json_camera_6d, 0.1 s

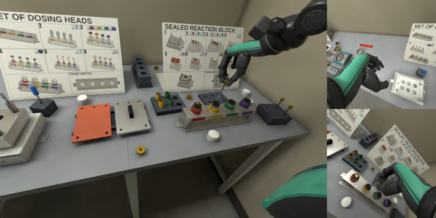R 196 -89 431, -7 71 70, -38 -67 64, 6, tips 15 36 124, 24 57 125, 7 57 126, -10 43 57, -22 42 51. L -568 -145 155, 25 64 72, 82 26 -51, 44, tips 15 -17 124, 21 -76 125, 4 -76 125, -12 -76 122, -28 -78 110. Base. Head -26 30. Camera 391, 10 -74 -67
{"right": {"position": [0.196, -0.089, 0.431], "rotation": [-0.924, 0.218, -0.314, -0.376, -0.666, 0.644], "gripper": 0.006, "thumb": [0.015, 0.036, 0.124], "index": [0.024, 0.057, 0.125], "middle": [0.007, 0.057, 0.126], "ring": [-0.010, 0.043, 0.057], "little": [-0.022, 0.042, 0.051]}, "left": {"position": [-0.568, -0.145, 0.155], "rotation": [0.517, -0.722, 0.459, 0.818, 0.259, -0.514], "gripper": 0.044, "thumb": [0.015, -0.017, 0.124], "index": [0.021, -0.076, 0.125], "middle": [0.004, -0.076, 0.125], "ring": [-0.012, -0.076, 0.122], "little": [-0.028, -0.078, 0.110]}, "base": [0.000, 0.000, 0.000], "head": [-0.452, 0.525]}

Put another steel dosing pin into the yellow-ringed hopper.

{"right": {"position": [0.194, -0.080, 0.440], "rotation": [-0.924, 0.218, -0.315, -0.376, -0.665, 0.645], "gripper": 0.000, "thumb": [0.015, 0.045, 0.122], "index": [0.023, 0.053, 0.124], "middle": [0.006, 0.052, 0.124], "ring": [-0.010, 0.043, 0.056], "little": [-0.022, 0.042, 0.051]}, "left": {"position": [-0.568, -0.145, 0.156], "rotation": [0.517, -0.722, 0.459, 0.818, 0.259, -0.514], "gripper": 0.044, "thumb": [0.015, -0.017, 0.125], "index": [0.021, -0.076, 0.125], "middle": [0.004, -0.076, 0.125], "ring": [-0.012, -0.076, 0.122], "little": [-0.028, -0.079, 0.110]}, "base": [0.000, 0.000, 0.000], "head": [-0.452, 0.525]}
